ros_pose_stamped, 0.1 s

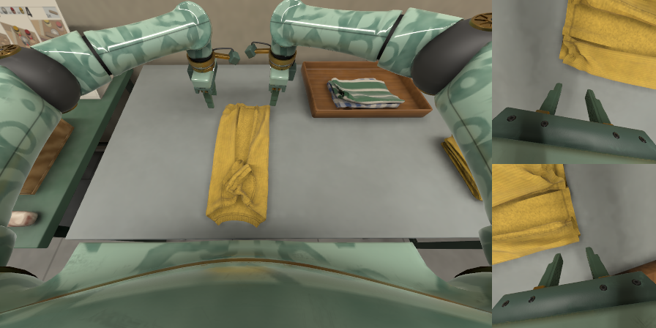R 621 -93 882, 10 0 -99, 99 -11 10, 45. L 613 114 879, 10 0 -100, -99 9 -10, 45. Base. Head 0 63. Camera 164 0 1270, 45 0 -89, 0 -100 0
right_pose: {position: {x: 0.6208, y: -0.0934, z: 0.8816}, orientation: {x: 0.744, y: 0.666, z: 0.038, w: 0.036}}
right_gripper: {position: 0.0447}
left_pose: {position: {x: 0.6133, y: 0.1143, z: 0.8790}, orientation: {x: -0.675, y: 0.737, z: -0.033, w: 0.036}}
left_gripper: {position: 0.0452}
base: {forward: 0.0000, left: 0.0000, turn_left: 0.000}
head: {pan: 0.000, tilt: 1.099}

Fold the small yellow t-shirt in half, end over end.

right_pose: {position: {x: 0.6286, y: -0.0814, z: 0.8623}, orientation: {x: 0.735, y: 0.677, z: 0.014, w: 0.020}}
left_pose: {position: {x: 0.6283, y: 0.0812, z: 0.8599}, orientation: {x: -0.682, y: 0.731, z: -0.012, w: 0.014}}
base: {forward: 0.0001, left: 0.0001, turn_left: 0.000}
